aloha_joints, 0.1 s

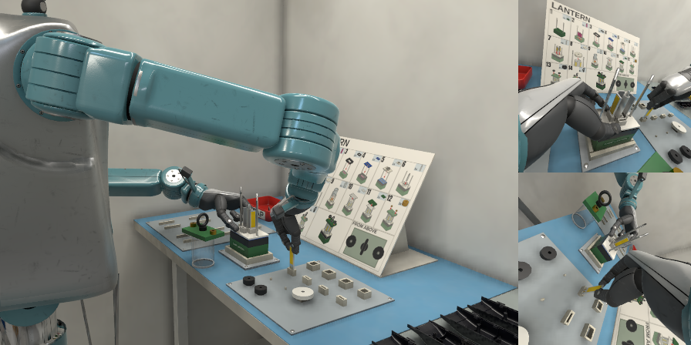R joints 81 30 -103 82 96 -31 -48, 527 -67 66, 26 -1 -97, 4 100 0, 0, tips 15 36 124, 16 58 125, 7 44 66. L joints 20 31 -30 91 79 -30 18, 505 101 71, 1 -86 -52, -100 2 -5, 20, tips 19 -21 124, 18 -67 125, 6 -44 66. Torso joints 343. Base. Camera -91 -911 455, 52 83 -21, 85 -53 1
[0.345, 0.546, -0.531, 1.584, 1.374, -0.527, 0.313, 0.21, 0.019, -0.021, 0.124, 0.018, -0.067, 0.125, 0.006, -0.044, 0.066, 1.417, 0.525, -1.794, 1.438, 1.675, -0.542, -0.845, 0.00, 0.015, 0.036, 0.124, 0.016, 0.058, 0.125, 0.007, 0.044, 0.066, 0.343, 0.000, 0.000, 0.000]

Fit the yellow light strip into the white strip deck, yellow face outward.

[0.347, 0.536, -0.543, 1.560, 1.361, -0.533, 0.312, 0.05, 0.016, -0.030, 0.122, 0.016, -0.063, 0.124, 0.006, -0.045, 0.064, 1.468, 0.543, -1.787, 1.496, 1.657, -0.578, -0.781, 0.00, 0.019, 0.066, 0.110, 0.022, 0.027, 0.109, 0.007, 0.044, 0.064, 0.342, 0.000, 0.000, 0.000]
